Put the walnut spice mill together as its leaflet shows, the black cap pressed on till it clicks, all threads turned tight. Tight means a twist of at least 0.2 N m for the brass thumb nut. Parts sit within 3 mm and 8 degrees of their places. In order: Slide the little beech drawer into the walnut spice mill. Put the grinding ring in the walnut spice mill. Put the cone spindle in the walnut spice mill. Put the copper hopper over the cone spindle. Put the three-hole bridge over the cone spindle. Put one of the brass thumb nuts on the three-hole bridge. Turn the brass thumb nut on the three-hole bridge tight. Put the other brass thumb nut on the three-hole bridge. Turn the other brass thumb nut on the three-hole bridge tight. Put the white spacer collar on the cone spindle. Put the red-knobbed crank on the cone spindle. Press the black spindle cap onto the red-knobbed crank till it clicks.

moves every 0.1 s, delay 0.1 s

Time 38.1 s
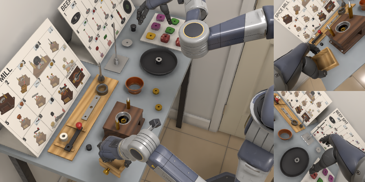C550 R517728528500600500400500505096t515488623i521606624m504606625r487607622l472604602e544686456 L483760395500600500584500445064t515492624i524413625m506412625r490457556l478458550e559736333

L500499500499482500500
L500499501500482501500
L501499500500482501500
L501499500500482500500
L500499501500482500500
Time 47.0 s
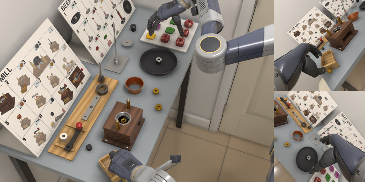C550 R527728513500600500400500504096t515488623i521606624m504606625r487607622l472604602e555686441 L488759387478594525562533429040t515480624i524426625m506426625r490460566l478461560e569723299

L501498501501504501500
hold
hold
hold
hold
L501507500
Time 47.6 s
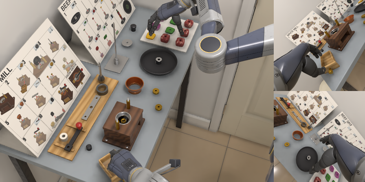C550 R527728513500600500400500504096t515488623i521606624m504606625r487607622l472604602e555686441 L488759387479594527558534426040t515480624i524426625m506426625r490460566l478461560e566719296

L501515499500501500500
L502518499
L502518499500501500500
L502518499
L501516500
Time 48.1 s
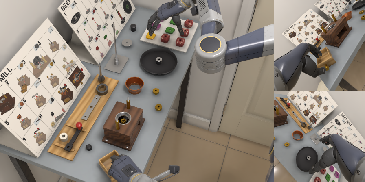C550 R527728513500600500400500504096t515488623i521606624m504606625r487607622l472604602e555686441 L488767386479594527557534425040t515480624i524426625m506426625r490460566l478461560e566719297

L501514501
L502513500
L502508500
L501502500
hold
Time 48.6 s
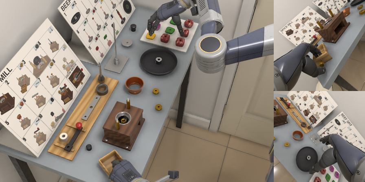C550 R527728513500600500400500504096t515488623i521606624m504606625r487607622l472604602e555686441 L488774386479594527557534425040t515480624i524426625m506426625r490460566l478461560e566721298

Lt500496500i500503500m500504500
Lt500493500i500508500m500508500
Lt500496500i500502500m500501500l501500499
Lt500491498i499503499m500503499r500500497l501500497
Lt501486497i499505499m500505498
Lt501488497r500500497l501500497
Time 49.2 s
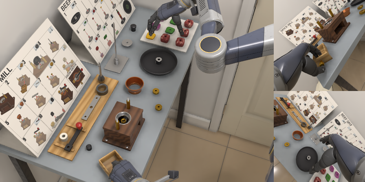C550 R527728513500600500400500504096t515488623i521606624m504606625r487607622l472604602e555686441 L488774386479594527557534425032t515476624i524429625m506429625r490460565l479461559e566721298

Lt501488497i499507499m500507498r500500497l501500498
Lt501488497l500500498
Lm499507498r500500497l500500498
Ll500500498
Lr500499497l500499498
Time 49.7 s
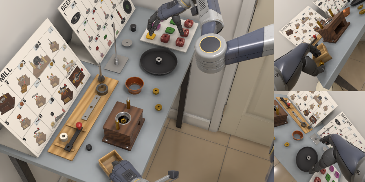C550 R527728513500600500400500504096t515488623i521606624m504606625r487607622l472604602e555686441 L488774386479594527557534425030t515475624i523430625m506430625r490460560l479461554e566721298

L502497500
L505490500e499497497
L511484501500498500500r500499498l500499498
L526486502499494499500
L539489503499490499500e551525513
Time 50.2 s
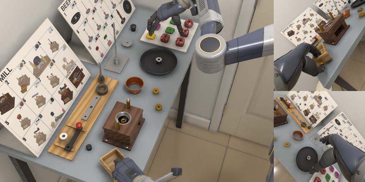C550 R527728513500600500400500504096t515488623i521606624m504606625r487607622l472604602e555686441 L492770387479594526559534427030t515475624i523430625m506430625r490459557l478459552e568721297

L540492507499489500500t500487497r499498499e548521515
L536495511499490500500e527507505
L534498513500491499500e507494493
L534500518500491499500e497495495
L534500523499490499500e495505505
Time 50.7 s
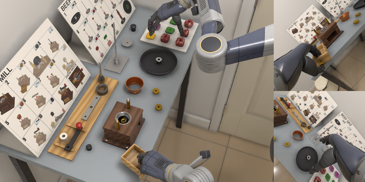C550 R528728513500600500400500504096t515488623i521606624m504606625r487607622l472604602e555686441 L512767391475595521572532439030t515475624i523430625m506430625r490457556l478459551e587727300

L533498530500488499500e494516519
L530497538500487500500e485523532
L525497543499487500500e478527543
L519498542499488500500e484527551
L511501535500490500500e495522548
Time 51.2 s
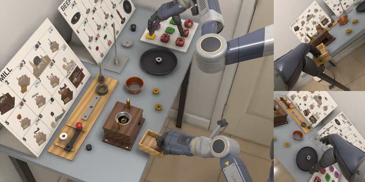C550 R528728513500600500400500505096t515488623i521606624m504606625r487607622l472604602e555686441 L528767411472595514585531457029t515475624i523430625m506430625r490457556l478459551e581736312

L501506524500494500500e500513533
L493509513500497500500e500506520
L489507507e499503512
L490503504e499502507
L495500501e499501504
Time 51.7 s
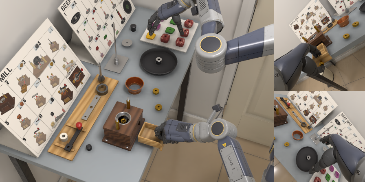C550 R528728513500600500400500504096t515488623i521606624m504606625r487607622l472604602e555686441 L525770421472595511588530465029t515475624i523430625m506430625r490457556l478459551e580743329

L499499500
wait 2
R501499499
hold
L501499499
hold
L501500499
hold
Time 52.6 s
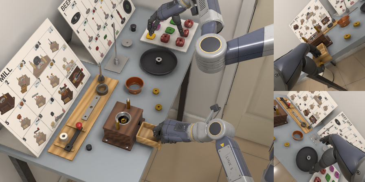C550 R527728513500600500400500504096t515488623i521606624m504606625r487607622l472604602e555686441 L524770421472595512588531465029t515475624i523430625m506430625r490457556l478459551e579743329

hold
hold
L500500500501501500500
L498500501502501500500e495498497
L496500501e494498498
L497500501501501501500e496500500
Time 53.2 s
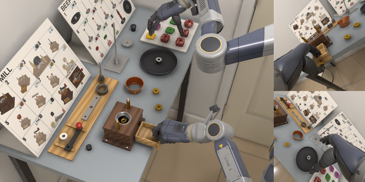C550 R528728513500600500400500504096t515488623i521606624m504606625r487607622l472604602e555686441 L524770422472595513588531464029t515475624i523430625m506430625r490457556l478459551e578742328

L497500501e499501502
L496500501e502502504
L496500502e503502506
L497499502e504502506
L497499501e504501505
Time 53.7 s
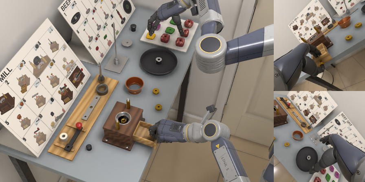C550 R527728513500600500400500504096t515488623i521606624m504606625r487607622l472604602e555686441 L521771423471595514588532464029t515475624i523430625m506430625r490457556l478459551e578743329

L496499501e503501505
hold
hold
hold
L495500501
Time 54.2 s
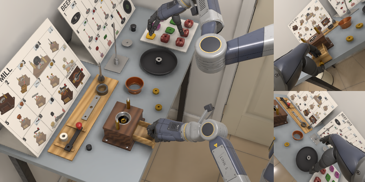C550 R527728513500600500400500504096t515488623i521606624m504606625r487607622l472604602e555686441 L519771423471595514588532464029t515475624i523430625m506430625r490457556l478459551e579743331

L490500504
L488499506
L487499506
L487500505
L489500504t500490498i500505499m500504499
